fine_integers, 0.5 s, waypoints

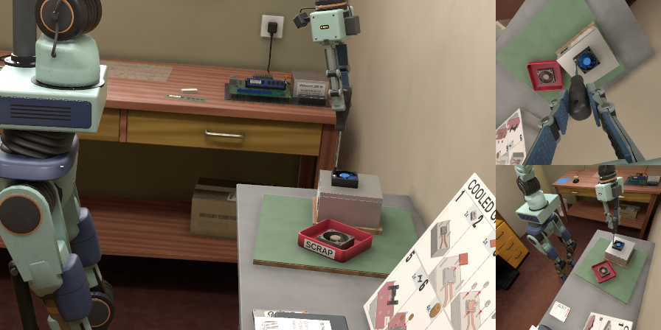R 593 -84 282, 21 -14 -97, 52 85 -1, 30. Base. Camera 226 -1705 708, 11 94 -34, 99 -8 8
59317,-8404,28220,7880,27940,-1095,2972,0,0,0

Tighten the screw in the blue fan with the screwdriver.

59383,-9049,28230,-7734,27918,866,0,-35,7,-1
